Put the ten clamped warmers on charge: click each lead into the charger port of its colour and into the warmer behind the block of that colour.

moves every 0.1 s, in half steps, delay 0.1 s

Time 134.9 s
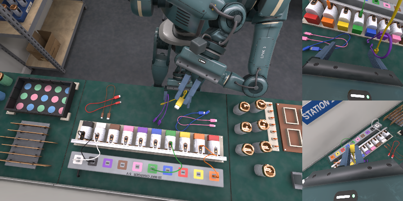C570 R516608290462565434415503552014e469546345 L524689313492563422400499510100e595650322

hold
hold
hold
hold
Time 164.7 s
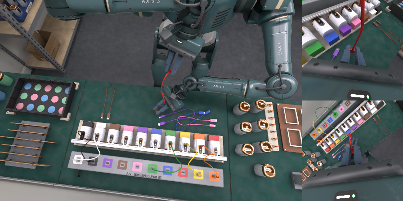C570 R507619318479590463414501551010e441566341 L499689306434562457445498583015e606631312

R368526473483488510500e384554579 L525424457500462498500
R351532467481486512500e375576604 L528414451500456500500
R357534461481486512500 L532414445500454500500
R395544450479488512500 L539430424500454500500
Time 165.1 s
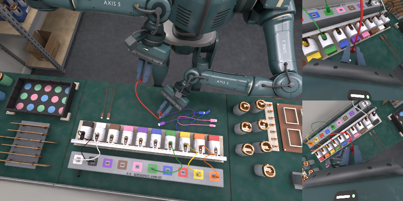C570 R479624312478584450410502543010e417581362 L505673297448562441424498565015e605624309

R445560435477488511500 L548450397500456498500
R507576408477486511500 L558472362500456500500
R551588387477486509500 L565488338500454500500
R574596380477484509500 L568500331500456500500
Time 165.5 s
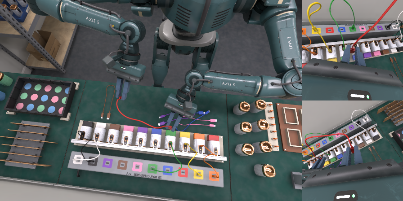C570 R472638296477572435406501535010e417591356 L515664272471563428407499536015e606619308

R573594388475484507500 L560510342500462500500
R556578418475484505500 L544536380500472500500
R536562450475484505500 L525560424498484500500
R521548474475484505500 L508566463498492500500
